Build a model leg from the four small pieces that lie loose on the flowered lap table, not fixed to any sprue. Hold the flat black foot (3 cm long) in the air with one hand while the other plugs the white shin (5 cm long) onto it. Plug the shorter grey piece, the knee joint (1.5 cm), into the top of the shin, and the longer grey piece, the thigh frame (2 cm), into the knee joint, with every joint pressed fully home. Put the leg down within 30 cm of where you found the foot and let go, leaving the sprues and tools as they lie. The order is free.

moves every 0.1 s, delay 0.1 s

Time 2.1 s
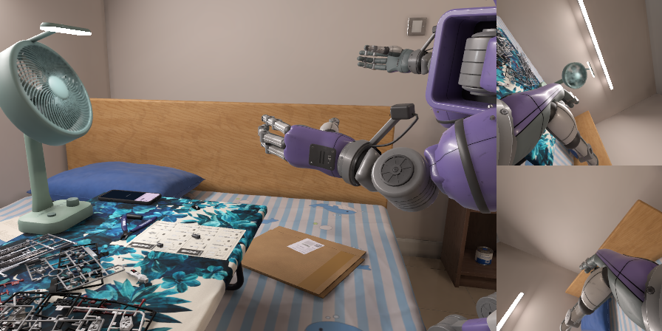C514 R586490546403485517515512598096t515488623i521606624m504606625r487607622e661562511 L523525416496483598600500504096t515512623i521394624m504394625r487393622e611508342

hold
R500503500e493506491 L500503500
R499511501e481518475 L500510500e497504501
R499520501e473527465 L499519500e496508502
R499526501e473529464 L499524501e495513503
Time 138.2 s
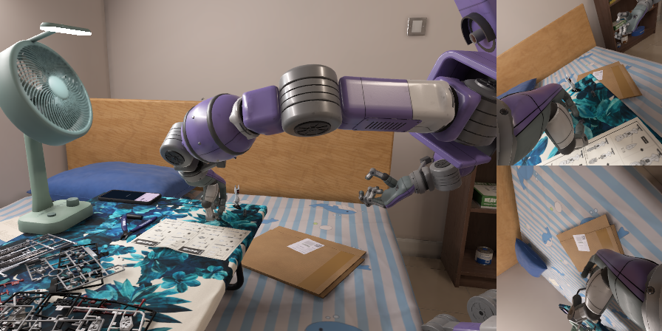C514 R582583520404475515478595521023t517521607i517573608m506543574r490540566e680540550 L483589465510599497472500404007t517469607i518437607m506457574r490460566e525515406

L500504500
L500503500
L500502500
L500501500
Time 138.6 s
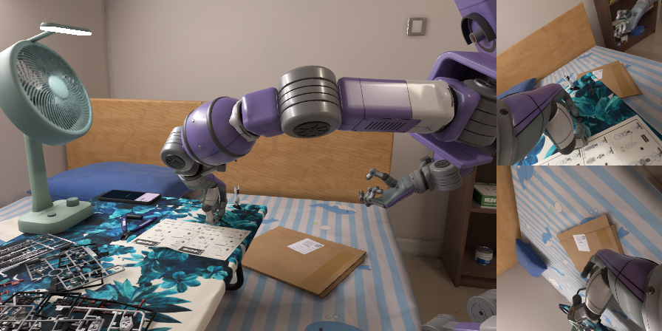C514 R582583520404475515478595521023t517521607i517573608m506543574r490540566e680540550 L483590465510599497472500404007t517469607i518437607m506457574r490460566e525516407

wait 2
L500501500t500495500i500504501
hold
Li500505500
Lt500498500i501505500
Lt500499500i501505500
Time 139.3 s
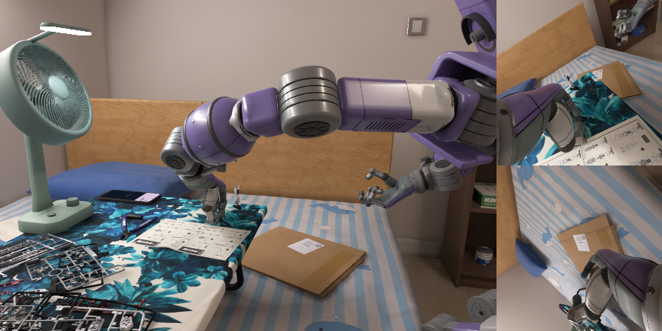C514 R582583520404475515478595521023t517521607i517573608m506543574r490540566e680540550 L483590465510599497472500404001t517465606i518441608m506457574r490460566e525516407

Lt500499500i501505500
Lt500502499i500501499
Lt500499498i500502498m500500498r500500499
Lm500500497r500500497
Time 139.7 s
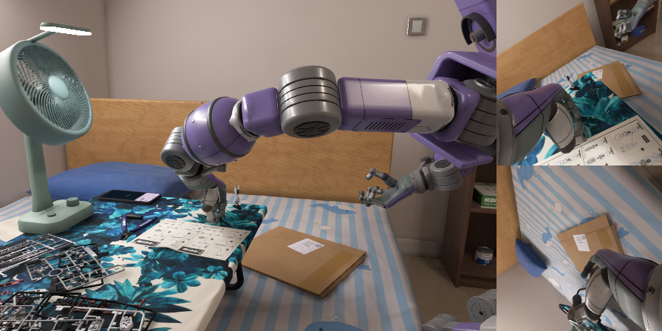C514 R582583520404475515478595521023t517521607i517573608m506543574r490540566e680540550 L483590465510599497472500404000t517464606i519444608m506457574r490460566e525516407

Lt501497499i501503499
Lt501497499m500500497r500500497
Li500503499m500500497r500500497
Lm500500497
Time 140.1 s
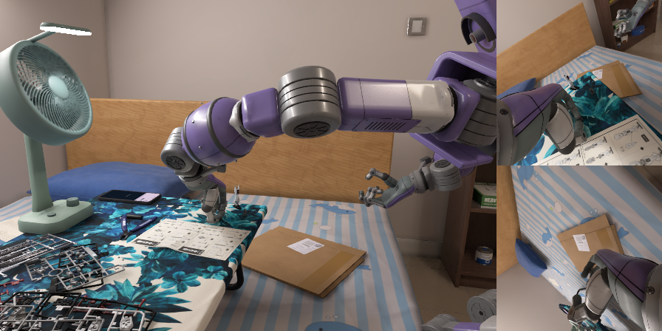C514 R582583520404475515478595521023t517521607i517573608m506543574r490540566e680540550 L483590465510599497472500404000t518464605i519445607m506456571r490460563e525516407

L500499500t500497499m500500497r500500497
L500497500m500500497r500499497
L500495500m500500497
L500494500
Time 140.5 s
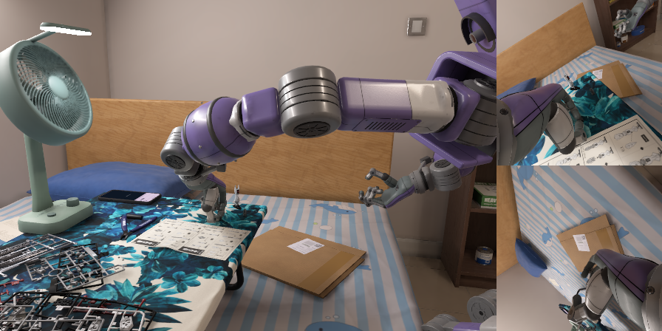C514 R582583520404475515478595521023t517521607i517573608m506543574r490540566e680540550 L483590465510599497472500404000t518464605i519445607m506456567r490459559e525516407

L500492500m500499498r500499499
L500489500
L500488500
L500488500
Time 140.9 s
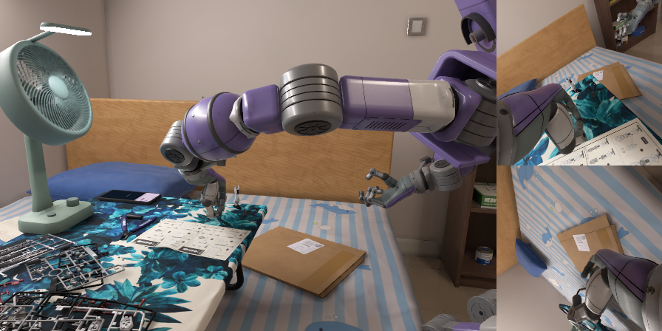C514 R582583520404475515478595521023t517521607i517573608m506543574r490540566e680540550 L483586465510599497472500404000t518464605i519445607m506456565r490458557e525515406

L500491500
L500493500
L500496500
hold
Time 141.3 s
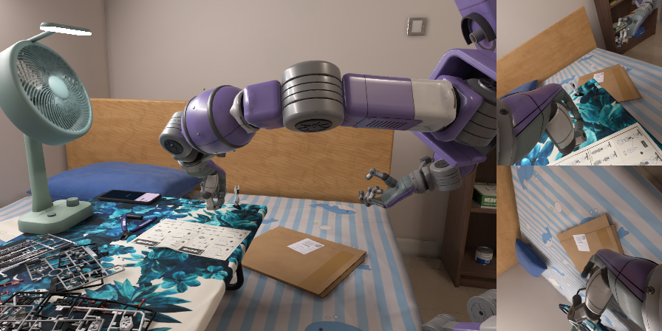C514 R582583520404475515478595521023t517521607i517573608m506543574r490540566e680540550 L483582465510599497472500404000t518464605i519445607m506455564r490458557e526514404

hold
L502499498502500505500
L505498497504500511500
L508496496506500517500
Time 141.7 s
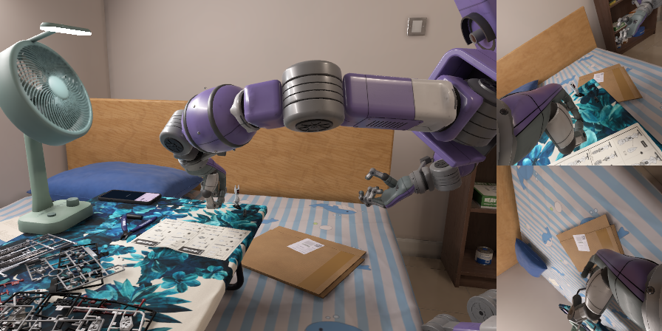C514 R582583520404475515478595521023t517521607i517573608m506543574r490540566e680540550 L483582465509600497472500404000t518464605i519445607m506455564r490458557e526514402

L510495497507500521500e520536451
L511495497509500525500e527546453
L511494495510500529500e533547456
L512494493510500532500
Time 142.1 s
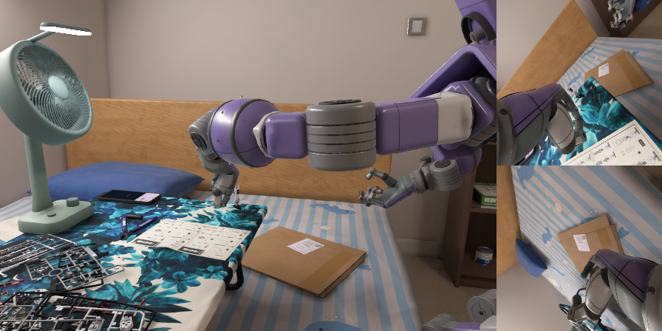C514 R582583521404475515478595521023t517521607i517573608m506543574r490540566e681540550 L486580464478597508472502404000t518464605i519445607m506455564r490458557e535528382

L512495494511501533500
L512497494511501532500
L512499494510500531500
L511502495511500532500
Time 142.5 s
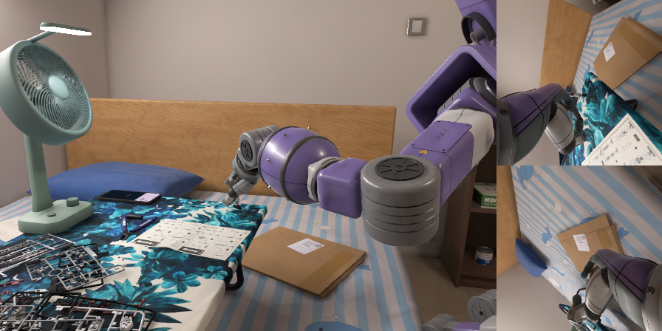C514 R582583520404475515478595521023t517521607i517573608m506543574r490540566e681540550 L489577462441578521471503404000t518464605i519445607m506455564r490458557e552545368

L511505495511501532500
L510506496510501530500
L508507496509500527500
L506513497507500521500
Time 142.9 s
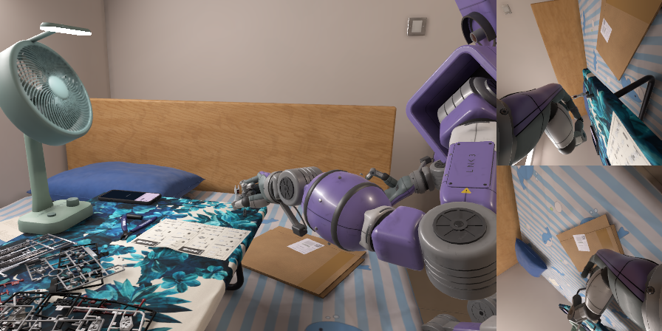C514 R582583520404475515478595521023t517521607i517573608m506543574r490540566e681540550 L493576460411535531469503405000t518464605i519445607m506455564r490458557e570559363

L504519498505500514500
L502520499502500507500
L500516499
L500509500
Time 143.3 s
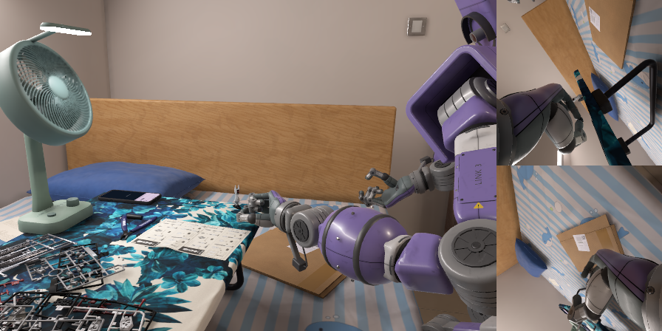C514 R582583520404475515478595521023t517521607i517573608m506543574r490540566e681540550 L495582459406511532468503405000t518464605i519445607m506455564r490458557e577564363

hold
hold
hold
L499502500500501500500i501504498
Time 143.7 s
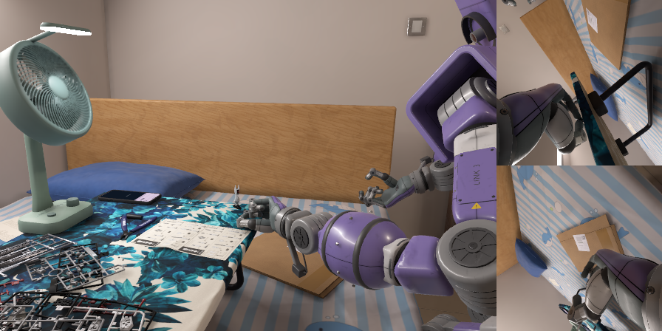C514 R582583520404475515478595521023t517521607i517573608m506543574r490540566e681540550 L495585459406511532468503405000t518464605i519445607m506455564r490458557e577564363

L499505500499502501500
L500505500
L501504500
Lt500498500i500503499m500500501
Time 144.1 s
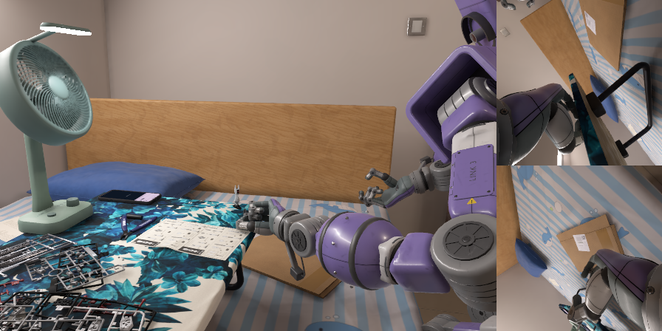C514 R582583520404475515478595521023t517521607i517573608m506543574r490540566e681540550 L495586459406510534466502406000t518464606i519445607m506455564r490458557e574562362

L499502500t500499500i500502499m500501502r500500502
Lr500501502
Lm500500502r500501502
Lm500500502
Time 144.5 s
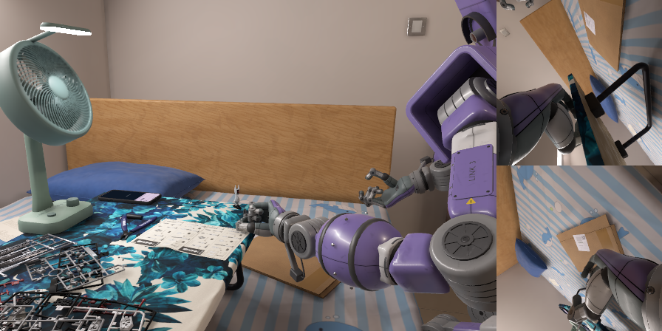C514 R582583520404475515478595521023t517521607i517573608m506543574r490540566e681540550 L495587459406510534466502406000t517465606i519445608m506456566r490458559e574562363

hold
Lr500500501
Lt500499500i500501500m500500499r500500501
Lt500501500i500499500r500500499
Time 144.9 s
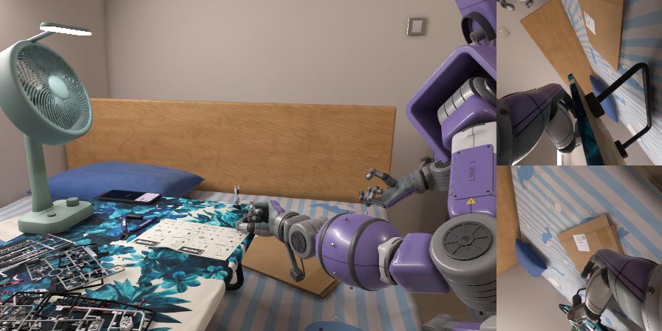C514 R582583520404475515478595521023t517521607i517573608m506543574r490540566e681540550 L495587459406510534466502406000t517465606i519445608m506456568r490459560e574562363

Lt500502500i500498500r500500499
Lt500502500i500498500
Lt500503500i499497500
Lt500505500i499493500m500500501r500500501
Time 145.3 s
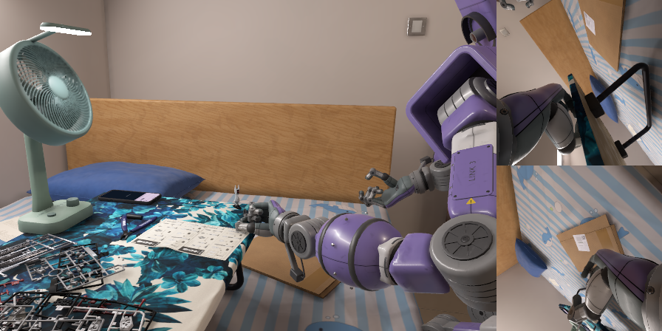C514 R582583520404475515478595521023t517521607i517573608m506543574r490540566e681540550 L495587459406510534466502406002t517466606i519443608m506456567r490459559e574562362

Lt500505501m500500502r500501504
Lt500503500r500501505
Lm500500506r500501505
hold
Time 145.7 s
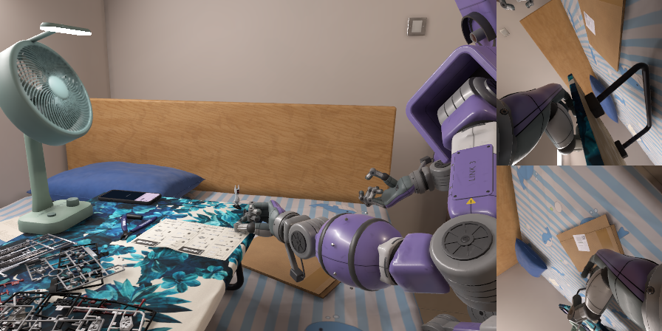C514 R582583520404475515478595521023t517521607i517573608m506543574r490540566e681540550 L495587459406510534466502406010t517471607i518437608m506456568r490460562e574562362

Lm500500505r500500502
hold
hold
L501494500
L502487500
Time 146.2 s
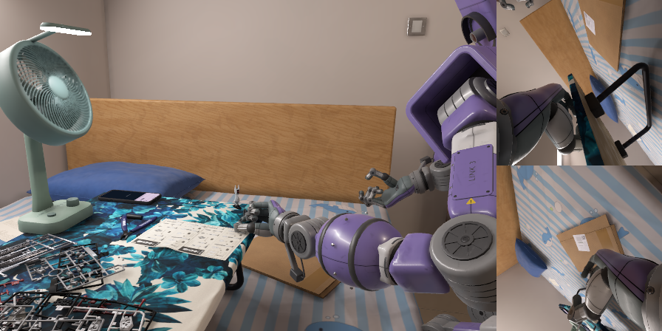C514 R582583520404475515478595521023t517521607i517573608m506543574r490540566e681540550 L495587459406510534466502406010t517471606i518436608m506457574r490460566e574562363

L502481500t500499500
L502479499
L502479500
L501482500
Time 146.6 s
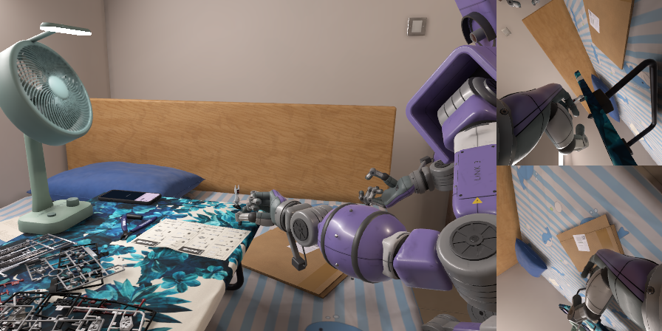C514 R582583520404475515478595521023t517521607i517573608m506543574r490540566e681540550 L496580459406510534466502406009t517470606i518436608m506457574r490460566e576561361

L500489500
hold
hold
hold
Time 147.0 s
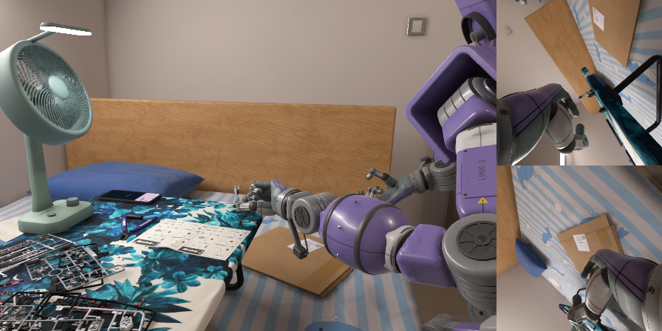C514 R582583520404475515478595521023t517521607i517573608m506543574r490540566e681540550 L496575459406510534466502406009t517470606i518436608m506457574r490460566e577561361

Lt500500501i499499502
Lt501506509i498491511
Lt501521517i497475517
Lt500532517i497466514
Lt498533509i500472506
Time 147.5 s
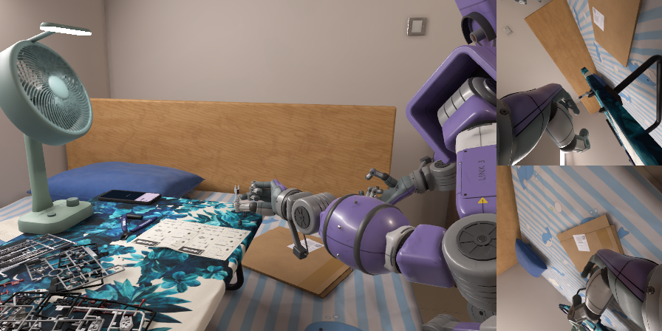C514 R582583520404475515478595521023t517521607i517573608m506543574r490540566e681540550 L496575459406510534466502406029t518482619i515419623m506456574r490460566e577561361

Lt498524500i501484499
Lt497512498i501493498
hold
hold
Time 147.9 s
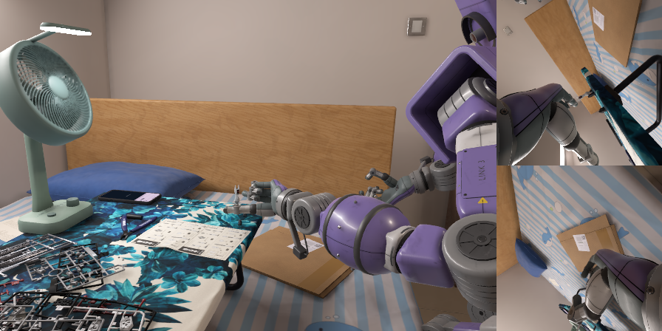C514 R582583520404475515478595521023t517521607i517573608m506543574r490540566e681540550 L496575459406510534466502406068t516510623i515398625m506456574r490460566e577561361

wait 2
Lt501500500
hold
Le503505502
L500499500502500498500t500490501i500506501
L498498500506500495500t500485501i500511501
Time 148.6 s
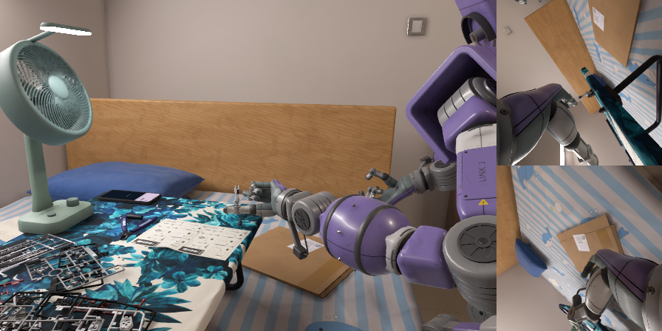C514 R582583520404475515478595521023t517521607i517573608m506543574r490540566e680540550 L496575459406511534466502406070t515512623i515397624m506456574r490460566e577562361

L496496499510500492500t500485501i500512501
L495495499513500489500t500488500i500507499
L494494499515500487500t500487500i500507499
L493493499518499485500t500486500i500509499
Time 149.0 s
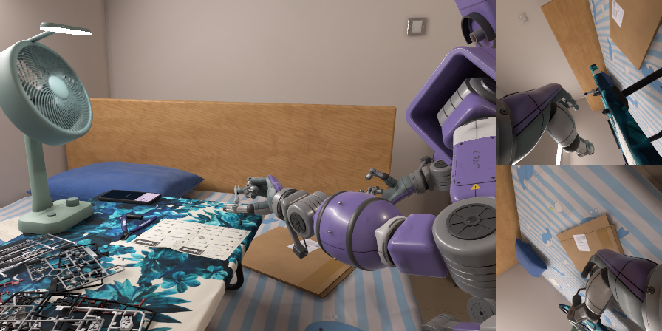C514 R582583520404475515478595521023t517521607i517573608m506543574r490540566e681540550 L495574459408516535468518407048t515496624i515410626m506456574r490460566e572555359

L492493499520499483500t500487500i500511500
L491492499521500482500t500490500i500512500
L491492498521500482500t500491500i500512500
L492492498520499481500t500492500i500512500
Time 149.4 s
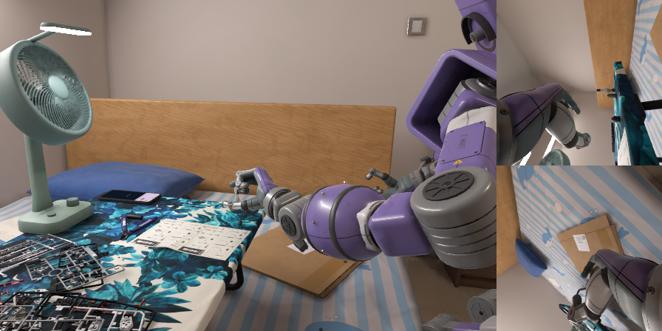C514 R582583520404475515478595521023t517521607i517573608m506543574r490540566e681540550 L491570458414528542478554419025t515480624i515423625m506456574r490460566e565545359

L495494499514497482500t500499500i500503500
L501496500503496487500t500495499i500507499m500500497r500500497
L506498501495497490500t500498500i500503500m500500501r500500501
L508497501493498491500t500497499i500504499m499500500r500500501
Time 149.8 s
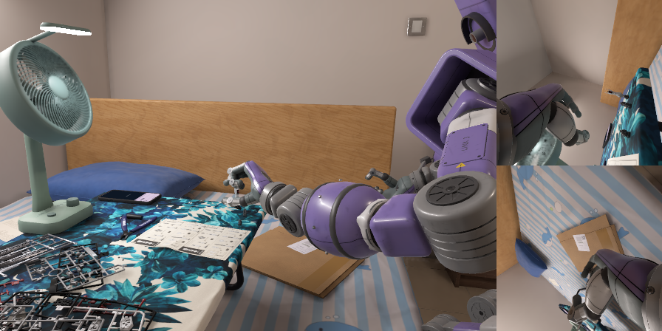C514 R582583520404475515478595521023t517521607i517573608m506543574r490540566e681540550 L490569458420542543496568427015t515474624i515432625m506456573r490460564e566546359

L508496502492498491500t500500501i500500501m500500502
L509499503489496490500t500498500i500502500e474442499
Re501500500 L511501504486495489500t500494499i500506499m500500497r500500497e476445506
L513501504484495487500t499500500i500501500m500500501r500500499e479449509
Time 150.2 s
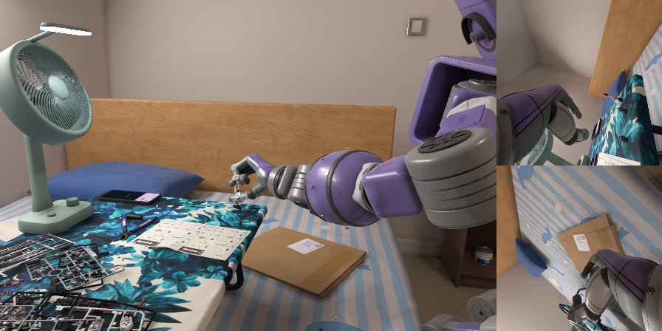C514 R582583520404475515478595521023t517521607i517573608m506543574r490540566e680540550 L494568459425558533509557418012t515472624i515434625m506457574r490460566e561533357

L513500503483495487500t500502500i500498500m500500501r500500501e482459513
L513501504483495486500r500500502e484470513
L513501504483494486500r500500501e484485515
L513501505482493484500e481496517
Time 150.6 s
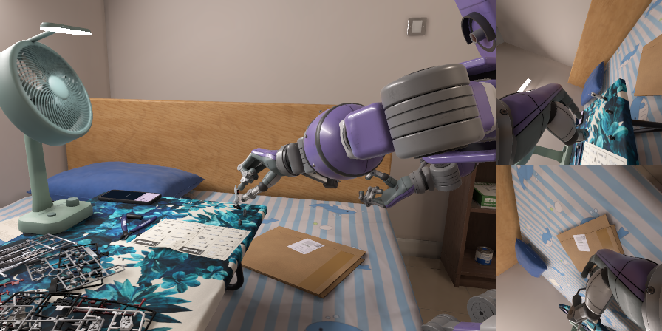C514 R582583520404475515478595521023t517521607i517573608m506543574r490540566e681541550 L500569460437577511524533409012t515472624i515434625m506457575r490460566e553515362

L511501506485491483500e479506519
L507502509493485483500e477513522
L500502510501479485500
L495502510506476487500
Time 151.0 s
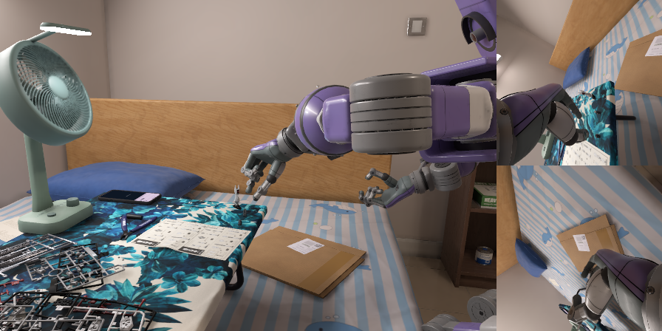C514 R582583520404475515478595521023t517521607i517573608m506543574r490540566e681540550 L504570462457590490545511411013t515473624i515434625m506457575r490460566e544516370

L493502511508475488500e483510521
Re500501500 L492502511509475489500e486512520
L492502510509475489500e487508519
L492501510509476489500
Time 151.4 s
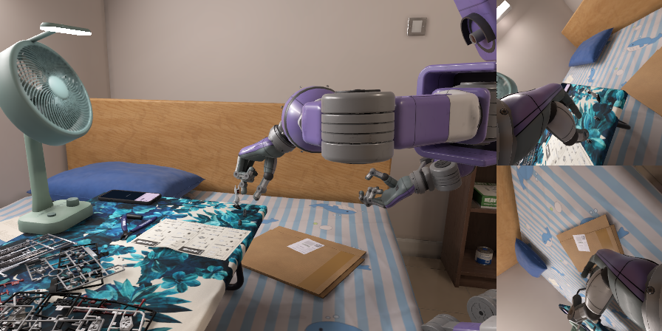C514 R582583520404475515478595521023t517521607i517573608m506543574r490540566e681541550 L502571466478597489575509435013t515473624i515434625m506457575r490460566e537521379

L493503509508478490500
L493502508508479491500
L495505506506483492500
L497510505504488494500
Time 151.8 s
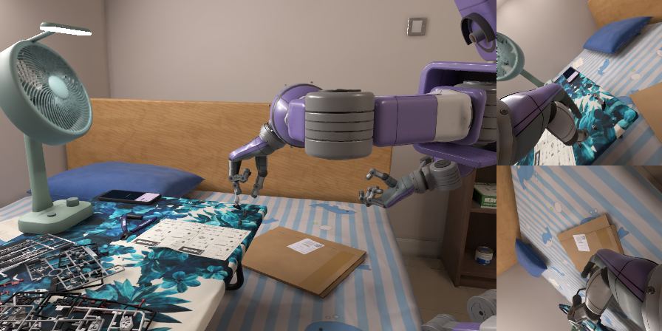C514 R582583520404475515478595521023t517521607i517573608m506543574r490540566e681541550 L500572470496600497593503463013t515473624i515434625m506457575r490460566e533521386

L498513503503493497500
L499513501
L500510500500499500500
L500505500
